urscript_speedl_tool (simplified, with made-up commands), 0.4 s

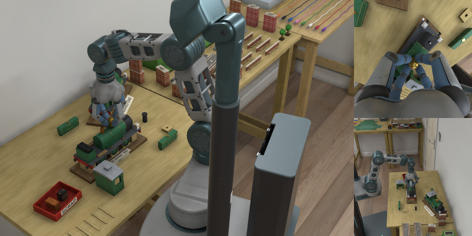R -229 978 1287, 0 100 0, 71 0 -71, 20, tips 0 -18 157, 20 0 157, 0 22 158, -19 0 157. Base. Camera 1121, 0 60 80, 100 1 0

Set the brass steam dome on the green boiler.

speedl(in_tool([0.000, 0.002, 0.006, 0.00, 0.00, 0.00]), a=5)
rq_move(246)
set_thumb([0.000, 0.000, 0.000])
set_index([-0.001, 0.003, -0.002])
set_middle([0.003, -0.001, 0.000])
set_ring([0.000, 0.003, -0.001])
set_base([0.000, 0.000, 0.000])
